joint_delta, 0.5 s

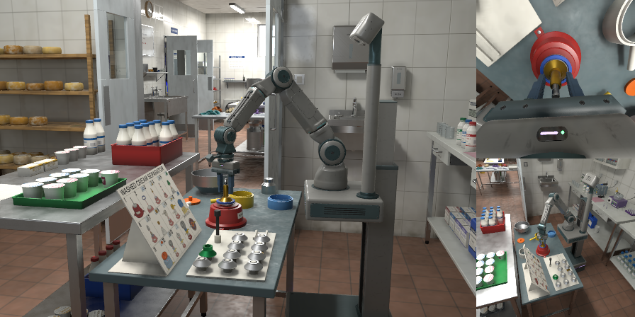R joints 1 33 35 108 -25 47 -13, 494 207 141, 0 -1 -100, 87 -50 0, 42. Torso joints 467. Base. Camera 229 2030 609, 11 -98 -18, -99 -12 0

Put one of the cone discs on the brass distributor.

R496471519467530557494532 B500500500
